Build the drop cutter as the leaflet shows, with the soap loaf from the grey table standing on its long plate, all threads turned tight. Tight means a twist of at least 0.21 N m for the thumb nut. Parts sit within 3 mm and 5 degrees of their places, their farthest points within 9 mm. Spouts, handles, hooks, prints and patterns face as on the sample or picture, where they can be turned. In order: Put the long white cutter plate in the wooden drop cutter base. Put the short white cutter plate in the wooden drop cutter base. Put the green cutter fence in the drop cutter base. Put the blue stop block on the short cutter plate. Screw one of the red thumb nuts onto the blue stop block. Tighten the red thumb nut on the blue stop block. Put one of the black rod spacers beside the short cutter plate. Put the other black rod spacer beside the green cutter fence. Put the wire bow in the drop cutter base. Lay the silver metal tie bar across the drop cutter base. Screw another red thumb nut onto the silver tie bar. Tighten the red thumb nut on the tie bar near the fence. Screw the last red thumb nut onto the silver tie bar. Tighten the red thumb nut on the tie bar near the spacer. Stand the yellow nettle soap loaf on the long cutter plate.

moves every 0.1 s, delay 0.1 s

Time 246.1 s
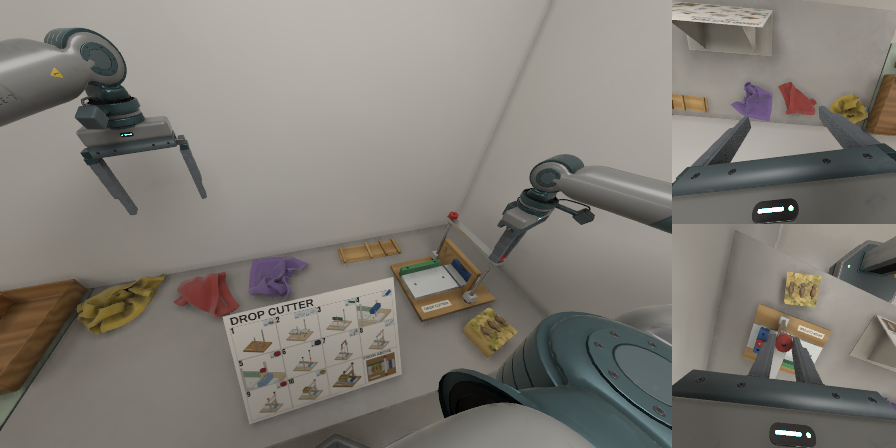C540 R620625362500600500407500463030e658553286 L407575359500600500411500454128e375526282

R499499499500576499500
R499499499500576499500e500501502
R499499499500576500500
R499499499500577500500
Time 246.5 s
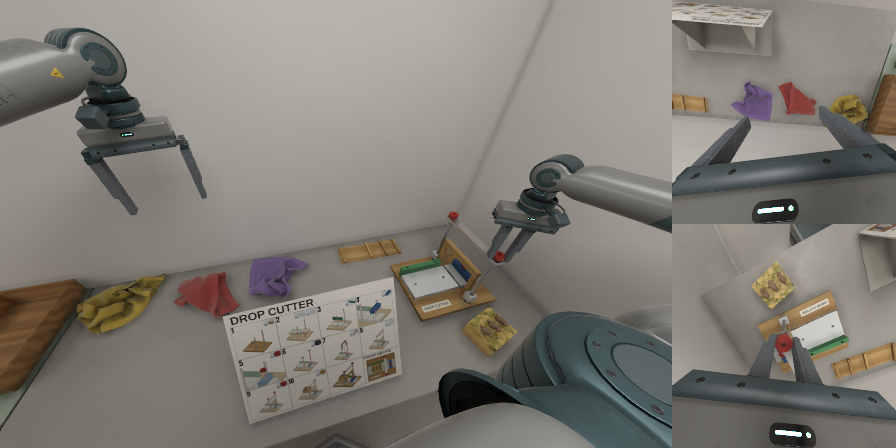C540 R620625362500600500414500551030e658553286 L407575359500600500411500454128e375526282

R499499499500577500500e499501504
R499499499500576500500
R500499499500576500500
R500499499500576500500e499500504
